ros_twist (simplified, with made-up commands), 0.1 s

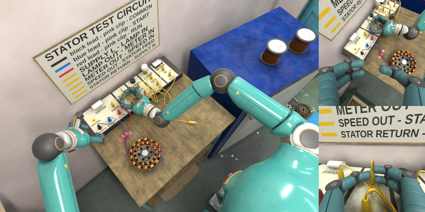R 758 -16 62, 99 6 -10, 7 -100 5, 3, tips 0 -11 129, 12 9 131, -12 10 131. L 636 214 217, 23 -46 -86, -92 -39 -4, 29, tips 0 24 130, 12 -23 131, -12 -22 131. Base. Camera 253 241 942, 34 -32 -88, -73 -68 -3

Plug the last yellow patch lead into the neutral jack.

right_twist: {linear: {x: -0.003, y: -0.001, z: -0.043}, angular: {x: 0.00, y: 0.00, z: 0.00}}
right_gripper: {position: 0.000}
right_thumb: {thumb_x: 0.000, thumb_y: 0.000, thumb_z: 0.000}
right_index: {index_x: 0.000, index_y: 0.000, index_z: 0.000}
right_middle: {middle_x: 0.000, middle_y: 0.000, middle_z: 0.000}
left_twist: {linear: {x: 0.000, y: 0.000, z: 0.000}, angular: {x: 0.00, y: 0.00, z: 0.00}}
left_gripper: {position: 0.029}
left_thumb: {thumb_x: 0.000, thumb_y: 0.000, thumb_z: 0.000}
left_index: {index_x: 0.000, index_y: 0.000, index_z: 0.000}
left_middle: {middle_x: 0.000, middle_y: 0.000, middle_z: 0.000}
cmd_vel: {linear: {x: 0.000, y: 0.000}, angular: {z: 0.00}}
